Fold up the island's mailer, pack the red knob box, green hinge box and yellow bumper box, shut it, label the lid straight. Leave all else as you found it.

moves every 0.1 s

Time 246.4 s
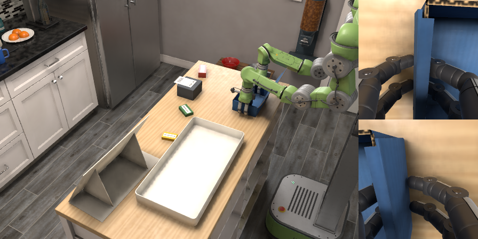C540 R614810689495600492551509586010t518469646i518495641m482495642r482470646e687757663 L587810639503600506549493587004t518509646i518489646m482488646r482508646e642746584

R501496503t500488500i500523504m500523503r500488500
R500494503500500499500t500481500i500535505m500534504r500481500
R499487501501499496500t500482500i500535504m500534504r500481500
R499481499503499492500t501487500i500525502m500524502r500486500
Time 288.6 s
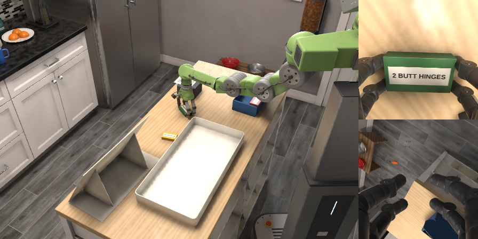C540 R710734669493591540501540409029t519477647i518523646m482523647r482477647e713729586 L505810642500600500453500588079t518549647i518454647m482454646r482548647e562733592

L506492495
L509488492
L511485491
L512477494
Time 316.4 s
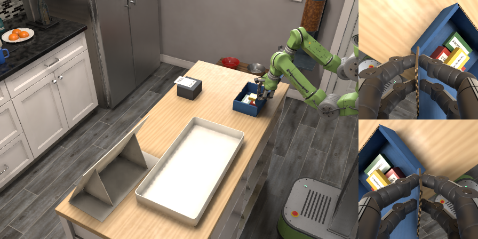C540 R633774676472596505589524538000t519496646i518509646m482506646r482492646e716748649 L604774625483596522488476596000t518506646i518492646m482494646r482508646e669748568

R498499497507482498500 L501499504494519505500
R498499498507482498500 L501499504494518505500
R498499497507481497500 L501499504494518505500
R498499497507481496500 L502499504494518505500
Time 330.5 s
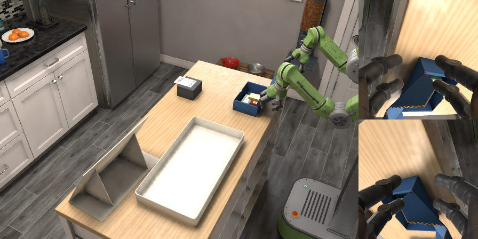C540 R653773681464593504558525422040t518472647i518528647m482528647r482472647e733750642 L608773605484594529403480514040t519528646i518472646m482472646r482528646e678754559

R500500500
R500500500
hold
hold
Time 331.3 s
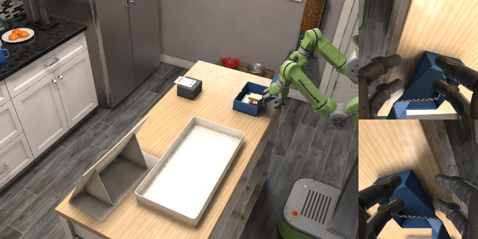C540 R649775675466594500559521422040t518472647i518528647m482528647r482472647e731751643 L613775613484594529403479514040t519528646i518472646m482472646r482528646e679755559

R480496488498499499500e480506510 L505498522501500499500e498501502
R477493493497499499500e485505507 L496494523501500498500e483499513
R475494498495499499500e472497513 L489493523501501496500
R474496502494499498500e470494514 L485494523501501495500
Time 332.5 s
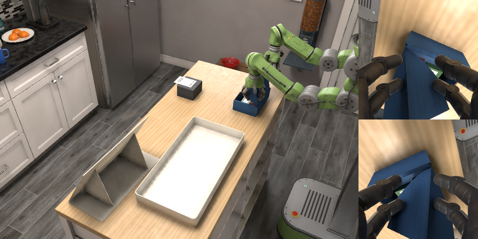C540 R622780681488597479562491422040t518472647i518528647m482528647r482472647e696742661 L594780634512597521402509515040t519528646i518472646m482472646r482528647e648745580

hold
hold
hold
R500500499
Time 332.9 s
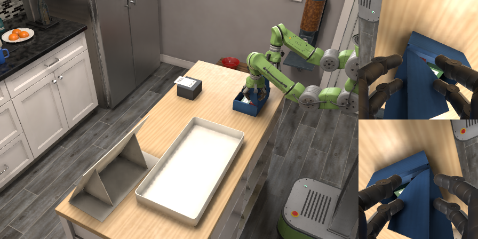C540 R623779681487597479562492422040t518472647i518528647m482528647r482472647e696742661 L595779633511597521401508515040t519528646i518472646m482472646r482529647e649745580

L499501501
R499501499 Lr500498499
hold
hold
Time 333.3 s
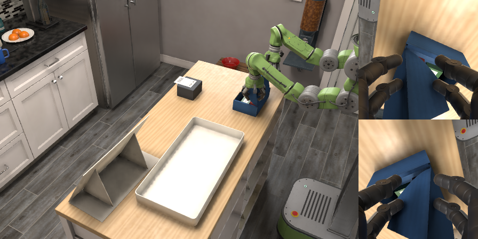C540 R622780681487597479562491422040t518472647i518528647m482528647r482472647e696742661 L595780633512597521401509515040t519528646i518472646m482472646r482528647e648745580

hold
R496505502498500497500r500501500 L497505502498500496500
R490512505496500493500 L491512505496500493500
R487516507495500491500 L488516507495500491500
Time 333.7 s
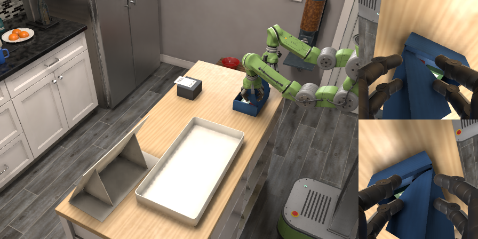C540 R620782682493597476561485422040t518472647i518528647m482528647r482471647e692741663 L593783634518597518402515514040t519528646i518472646m482472646r482528646e645743582

R488517507494500490500 L488517507495500490500
R491517506494500490500r500502499 L490517506494500490500
R493515505495500490500 L492515503494500491500
R497509503497500494500m500498500 L496509501496500494500m500503500
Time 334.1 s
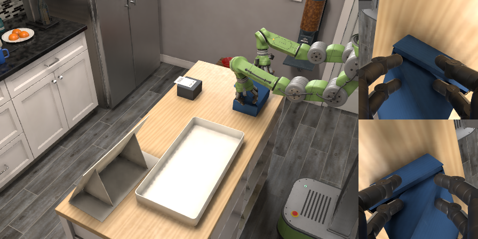C540 R616789684508594467558469425040t518472647i518528647m482530647r482472646e681735669 L589789637533594510406531513040t519528646i518472646m482469646r482528646e634738588

hold
Rm500497500r500502500 Lm500505500
L502500499r500498500
Rm500496500 Lm500506500
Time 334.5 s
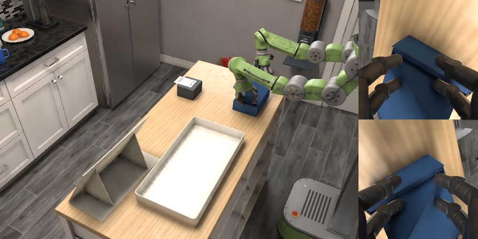C540 R616789684508594467558469424040t518472647i518528647m482529647r482471647e680735670 L589789637533594509406532512040t519528646i518472646m482470647r482529647e633737589

Rr500503500
R501497501t500497500i500503500m500501500r500500499
R503487506502497501500t500491500i500509500m500507500r500493500 Lm500506500
R503475510504495502500t500488500i500513500m500513500r500487500
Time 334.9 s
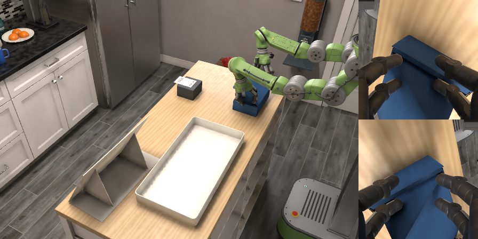C540 R617786686508595469560471425051t518466647i518533647m482532647r482468646e680734670 L588790637534594510406532512040t519528646i518472646m482470647r482529647e633737589

R498466508506491504500m500511500r500488500 Lm500507500r500497500
R490464503508487504500r500493500
R480469494510486504500r500498500e486473491 Lm500507499e500502501
R471478484510486504500e482480487 Lm500507499r500496499
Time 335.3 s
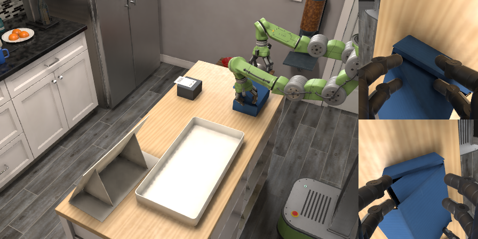C540 R611773686506598482573483434065t518460647i518541647m482541647r482459647e678725668 L589789637534594509406532512040t519528646i518472646m482471647r482529647e633737589

R464486474510486505500e478488483
R461492466509486505500 Lm500507499
R462501459508487503500r500509500
R466507455505487502500r500517500
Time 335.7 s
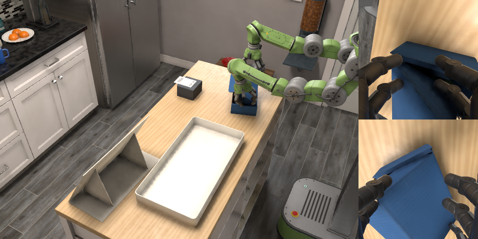C540 R595772675504600496583494445066t518459647i518541647m482541647r482446646e669721661 L588790636534593513406532510040t519528646i518472646m482474647r482529647e633738587

R479506462501489502500r500531501
Lr500496499
Rr500509500 Lm500503499r500495499
Rr500505500 Lm500502499
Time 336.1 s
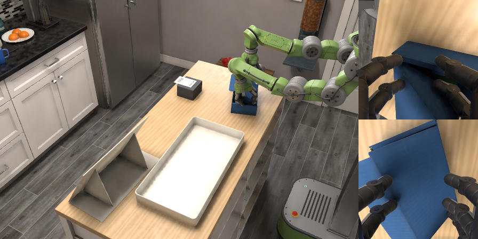C540 R592772670502600498586497450065t518460647i518541647m482541647r482464646e666721656 L588790636533594510406532512040t519528646i518472646m482475646r482529647e633738589

R504502501t501498500 Lm500501500
R510502502r500501500
R517502504t501498499r500499500 Lm500501500
R521503505t500498499r500499500 Lm500501500
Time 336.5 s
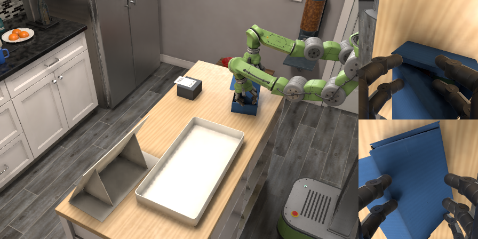C540 R595772671502600498587498450066t519459646i518541647m482541647r482463646e669723657 L588790637533594510406532512040t519528646i518472646m482473647r482527646e633738589

R523502504500500499500r500499501 L502499499500500501500m500501500
R522502503r500499501 Lm500501500
R519502502t500501501r500499501 L501499500
R511502500 Lr500498500
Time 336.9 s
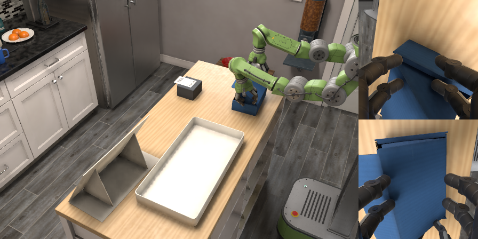C540 R603773672502600498587498451067t519458646i518541647m482541647r482459647e675726656 L589790636533594510406531512040t519528646i518472646m482472647r482526646e633738589

R505502500r500501500 Lr500499500
hold
Lm500501499
Lr500501500
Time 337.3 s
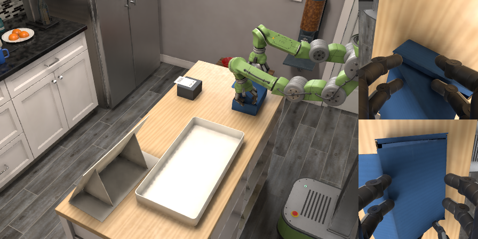C540 R603773672502600498587497450066t519459647i518541647m482541647r482458647e676726656 L588790636533594510406531512040t519528646i518472646m482472647r482526646e633738589

R503502499501499501500
R505504498504497508500r500503500
R507507497507496514500
R507508497509496516500r500504499 Lm500502500r500501500
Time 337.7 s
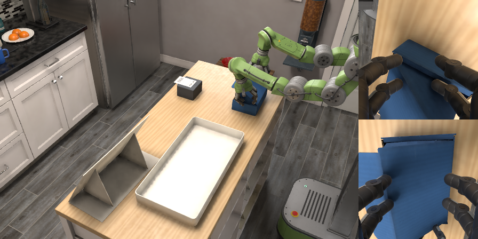C540 R604774672489599505588513454066t519459647i518541647m482541647r482457647e682732654 L588790637533594510406531512040t519528646i518472646m482472646r482526646e633738589

R506508498509497517500
R504509498509498517500r500506499 Lr500502500
R503509499508499517500
R502510499508500518500r500507500
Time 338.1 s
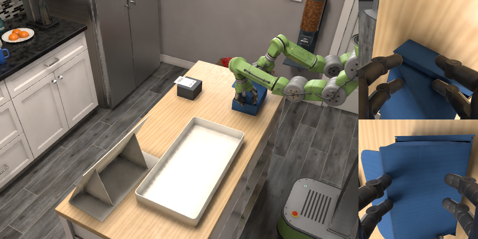C540 R604777672465592517583539460066t519459647i518541647m482541647r482457646e696745650 L589790636533594510406531512040t519528646i518472646m482472646r482528646e633738589

R502510499508500518500
R502509499509500518500r500507500
R502508499508500517500t499497499i500502500m500502500r500505500 Lr500501501
R503504499507500514500 Lm500502500
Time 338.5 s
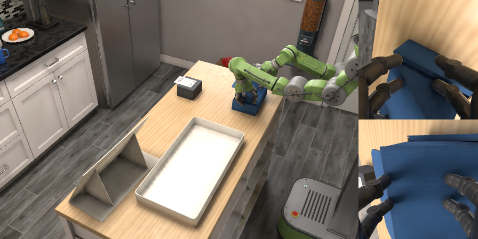C540 R604780672444578527570563465068t518458646i518541646m482541647r482458647e710754646 L589790636533594510406531512040t519528646i518472646m482472646r482528647e633738589

R504501499505500510500t500496500i500504500m500504500r500503500
R502499500503500507500t500497500i500505500m500505500r500496500
R499499501i500505500m500505500r500494500
R498500502499500499500t500496500i500508500m500508500r500492500 Lm500501500
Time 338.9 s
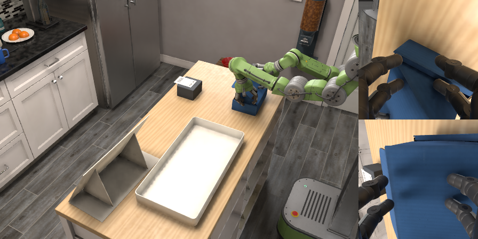C540 R604779672438573530565569468075t518454646i518545646m482545647r482457647e716757645 L589790636532594510406531512040t519528646i518472646m482473646r482529647e633738589

R497500502498500496500t500498500m500506500
R496501503497500494500t500495500i500510500m500509499r500494500 Lm500500501r500499499
R495501503497500493500t500498500i500508500
R495501503496500492500t500495500i500510500m500509499r500494500
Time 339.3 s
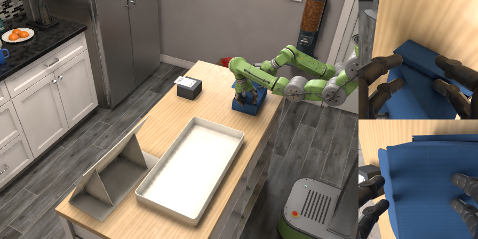C540 R602779673445579527571561465085t518450646i518551646m482553646r482450647e710755646 L589790636532594510406531512040t519528646i518472646m482472647r482529647e633738589

R495502503496500492500t500497500m500501500r500497500
R495502503496500493500t500495500i500511500m500502501r500495500 Lm500500499r500499500
R496502503496500493500t500497500i500507500m500499501r500497500
R496502503496500494500t500495500i500509499m500503500r500494500 Lr500498500
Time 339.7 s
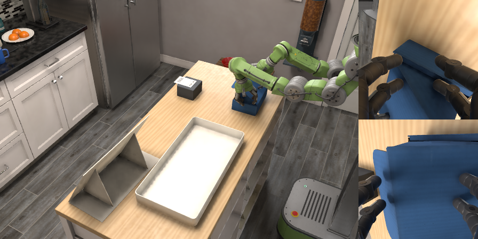C540 R600780673454586522577551462100t518445646i518561647m482556646r482446647e702751648 L588790636533594510406531512040t519528646i518472646m482472647r482529647e633738589

R496501503497500494500t500497500i500501500m500501500r500497500
R495502503497500493500t500495500m500505500r500495500
R495502503496500493500r500496500
R496502502497500494500m500504501
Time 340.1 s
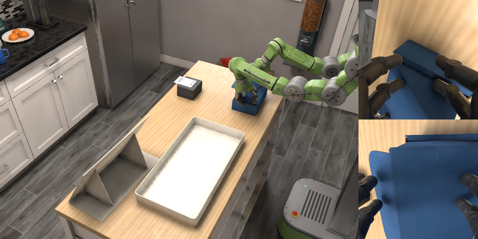C540 R598781675464592517582540459107t518440647i518562646m482561646r482440647e694747650 L588790636532594510406531512040t519528646i518472646m482472646r482528647e633738589

R497501502498500495500i500498500
R498501501498500496500
R499501501498500497500i500497501
R500501501499500498500i500497501m500499500
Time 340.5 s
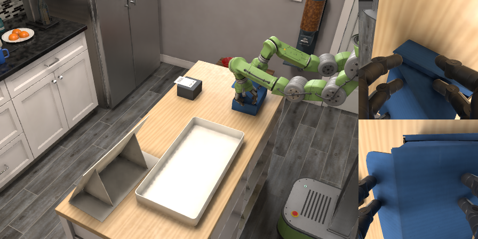C540 R597782675469594514584534459107t518440646i518562646m482563647r482439647e690744652 L588790636532594510406531512040t519528646i518472646m482472646r482528647e633738589

Ri500497501
Ri500496501m500498500
Rm500498500
Rm500497500 L501498497
R501500500 L498492489
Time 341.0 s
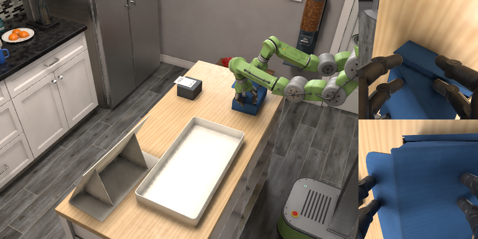C540 R597782675470594514585533458106t518439646i518561647m482562646r482439647e689744652 L588789636532594510406531512040t519528646i518472646m482472646r482528647e633738589

R501501500500500500500t500503500i500495500m500496500r500503500 L494485481
R501503500498500496500t500507501i500489501m500489501r500510501 L489475474r500501500
R500505500497500493500 L487469474500501502500r500501500
R501505500497500493500t500506501i500490501m500490501r500510501 L489472479501505507500
